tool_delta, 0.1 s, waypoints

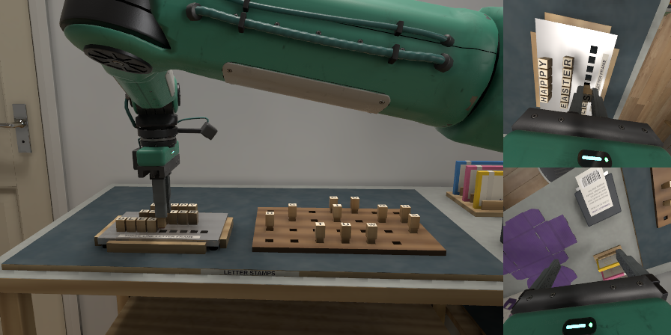R 620 74 780, 0 100 0, -95 0 30, 110. L -166 241 735, 1 100 1, -6 1 -100, 16. Base. Camera 320, 0 22 98, 100 1 0

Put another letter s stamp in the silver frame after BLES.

R501500500500500500500 L500500510500500500484 B500500500
